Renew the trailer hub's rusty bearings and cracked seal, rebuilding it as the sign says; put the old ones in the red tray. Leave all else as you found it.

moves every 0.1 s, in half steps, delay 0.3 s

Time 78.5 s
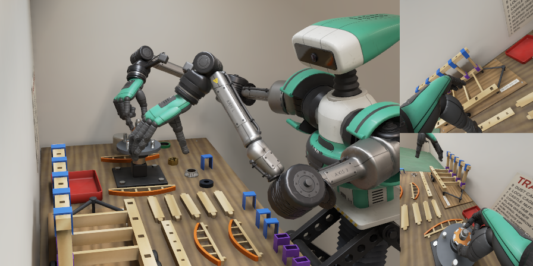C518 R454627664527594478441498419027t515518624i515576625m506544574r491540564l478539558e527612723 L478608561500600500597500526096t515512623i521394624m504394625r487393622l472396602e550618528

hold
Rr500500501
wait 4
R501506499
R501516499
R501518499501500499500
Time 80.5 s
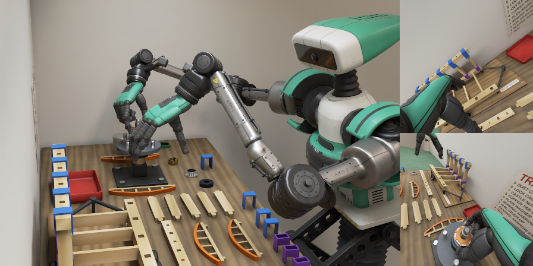C518 R455629663528594479441499419035t515512624i515581625m506544574r490540566l479539559e527613723 L478608561500600500597500526096t515512623i521394624m504394625r487393622l472396602e550618528

Rt500506500i500493500m500500498r500501498l500500499
Rt500510499i501489499m500500497r500500497l500500497
R500494500t500511499m500500497
R500488500t500512498i501487498m500500497r500500497l501500497
R500488500m500500497r500500497l501501498
Rm500500497l501501498
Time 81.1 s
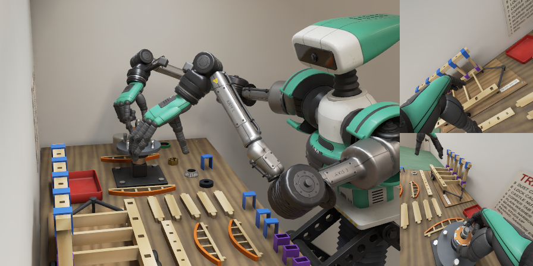C518 R455629663528594479441499419030t515516624i515577626m506544572r490540564l479539558e527613723 L478608561500600500597500526096t515512623i521394624m504394625r487393622l472396602e550618528

Rt501512499m500500497r500500497l500500498
hold
Rm500500497r500500497l500500498
R501494501
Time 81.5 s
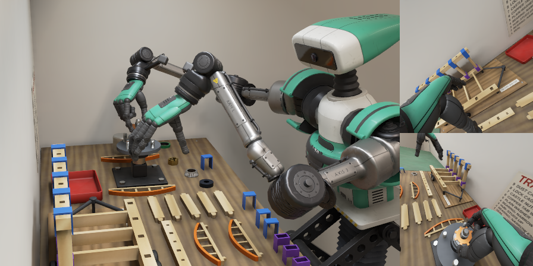C518 R455628663528594479441499419029t515516624i515577626m506544568r491540561l479540555e527613722 L478608561500600500597500526096t515512623i521394624m504394625r487393622l472396602e550618528

R503482500t501512498m500500497r499501498l500501498
R503468500
R500456500
R506452506501498501500m500501499r500501499l500501499
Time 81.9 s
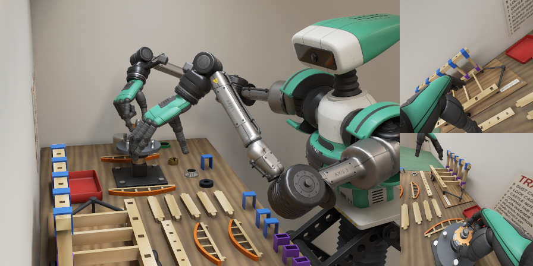C518 R455627663528594479441499419029t515516625i515577626m506544565r491540558l479540553e527613722 L478608561500600500597500526096t515512623i521394624m504394625r487393622l472396602e550618528

R517458519501496501500
R532474539500492500500
R550492561499488501500r500502499
R561514572499486501500
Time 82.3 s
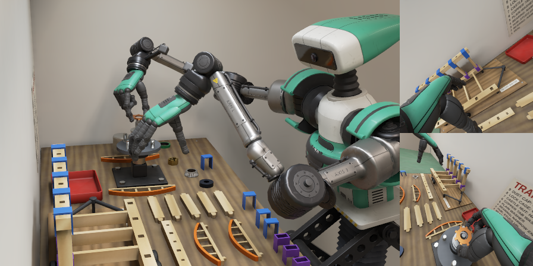C518 R455619664527594480442499419030t515516624i515577626m506545563r490541557l478541551e525610721 L478608561500600500597500526096t515512623i521394624m504394625r487393622l472396602e550618528

R563538576500484500500
R557558568500482497500
R548576557499482499500
R541588547500482500500
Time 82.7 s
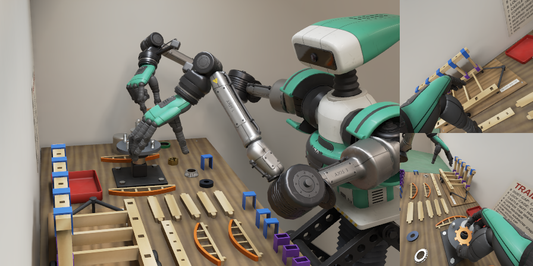C518 R465619676528594481448498414030t515516624i515577626m506545563r490543556l478542551e532610728 L478608561500600500597500526096t515512623i521394624m504394625r487393622l472396602e550618528

R534592543500482500500
R531586540500482500500
R525572532500484500500
R519550521500486500500
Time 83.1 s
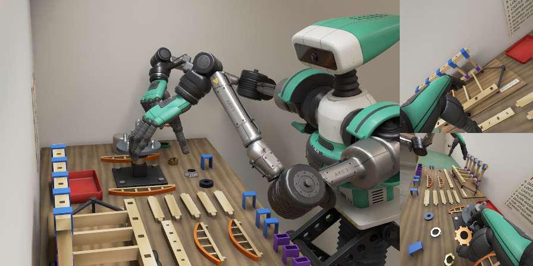C518 R474634687530594484459498409030t515516624i515577626m506545563r490543556l478542551e544611738 L478608561500600500597500526096t515512623i521394624m504394625r487393622l472396602e550618528

R510524510
R504508504
hold
hold
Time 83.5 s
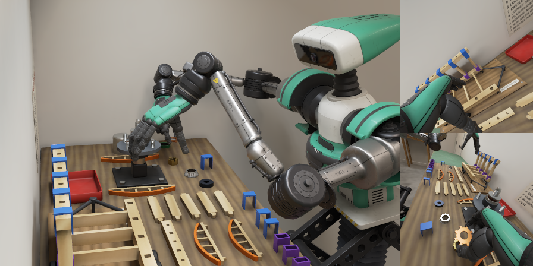C518 R479647693532594487468497405030t515516624i515577626m506545563r490543556l478542551e550611741 L478608561500600500597500526096t515512623i521394624m504394625r487393622l472396602e550618528

hold
R499518499
R499540499
R500554500
R500554500
R500550500t500512498i502487498
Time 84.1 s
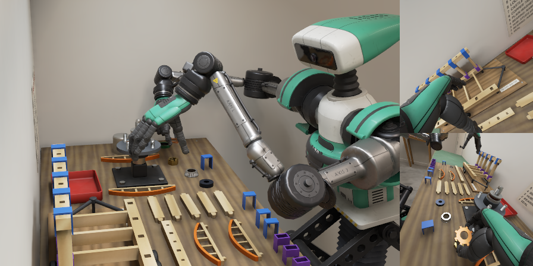C518 R479649694532594487469498405030t515516624i515577626m506545563r490543556l478542551e550611741 L478608561500600500597500526096t515512623i521394624m504394625r487393622l472396602e550618528

R501546499
R500528500
hold
R500500500
